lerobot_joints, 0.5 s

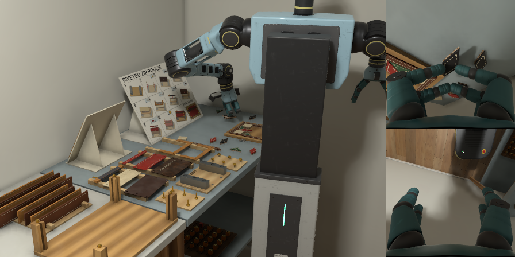R joints 29 86 -41 142 78 -86 -35, 304 -274 195, 0 0 -100, 0 100 0, 112, tips 19 -66 131, 19 66 131, -19 66 131, -19 -66 131. L joints 18 60 -41 100 -114 65 51, 432 291 34, 12 -23 -97, 91 41 1, 14, tips 19 14 109, 19 -16 109, -19 -6 108, -19 6 108. Torso joints 841. Base. Camera -1571 -73 739, 90 25 -35, 27 -96 0
{"right_j1.pos": 29.1, "right_j2.pos": 85.6, "right_j3.pos": -41.5, "right_j4.pos": 142.4, "right_j5.pos": 77.9, "right_j6.pos": -85.6, "right_j7.pos": -34.6, "right_grip.pos": 100, "right_thumb_x.pos": 18.6, "right_thumb_y.pos": -65.9, "right_thumb_z.pos": 131.1, "right_index_x.pos": 18.6, "right_index_y.pos": 65.8, "right_index_z.pos": 131.2, "right_middle_x.pos": -18.6, "right_middle_y.pos": 65.8, "right_middle_z.pos": 131.2, "right_ring_x.pos": -18.6, "right_ring_y.pos": -65.8, "right_ring_z.pos": 131.2, "left_j1.pos": 17.7, "left_j2.pos": 59.8, "left_j3.pos": -40.9, "left_j4.pos": 100.3, "left_j5.pos": -113.9, "left_j6.pos": 65.3, "left_j7.pos": 50.9, "left_grip.pos": 12, "left_thumb_x.pos": 18.6, "left_thumb_y.pos": 14.2, "left_thumb_z.pos": 108.8, "left_index_x.pos": 18.6, "left_index_y.pos": -15.7, "left_index_z.pos": 109.3, "left_middle_x.pos": -18.6, "left_middle_y.pos": -5.9, "left_middle_z.pos": 107.9, "left_ring_x.pos": -18.6, "left_ring_y.pos": 5.7, "left_ring_z.pos": 108.1, "t1.pos": 841.3, "forward.pos": 0.0, "left.pos": 0.0, "turn_left.pos": 0.0}

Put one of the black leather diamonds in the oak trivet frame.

{"right_j1.pos": 29.1, "right_j2.pos": 85.5, "right_j3.pos": -41.5, "right_j4.pos": 142.4, "right_j5.pos": 77.9, "right_j6.pos": -85.7, "right_j7.pos": -34.6, "right_grip.pos": 100, "right_thumb_x.pos": 18.6, "right_thumb_y.pos": -65.8, "right_thumb_z.pos": 131.2, "right_index_x.pos": 18.6, "right_index_y.pos": 65.7, "right_index_z.pos": 131.2, "right_middle_x.pos": -18.6, "right_middle_y.pos": 65.7, "right_middle_z.pos": 131.2, "right_ring_x.pos": -18.6, "right_ring_y.pos": -65.7, "right_ring_z.pos": 131.2, "left_j1.pos": 17.2, "left_j2.pos": 57.2, "left_j3.pos": -50.2, "left_j4.pos": 113.3, "left_j5.pos": -118.3, "left_j6.pos": 70.5, "left_j7.pos": 31.7, "left_grip.pos": 0, "left_thumb_x.pos": 18.5, "left_thumb_y.pos": 9.4, "left_thumb_z.pos": 106.1, "left_index_x.pos": 18.6, "left_index_y.pos": -8.5, "left_index_z.pos": 105.0, "left_middle_x.pos": -18.6, "left_middle_y.pos": -1.3, "left_middle_z.pos": 104.9, "left_ring_x.pos": -18.6, "left_ring_y.pos": 1.2, "left_ring_z.pos": 105.2, "t1.pos": 841.3, "forward.pos": 0.1, "left.pos": -0.1, "turn_left.pos": 0.0}
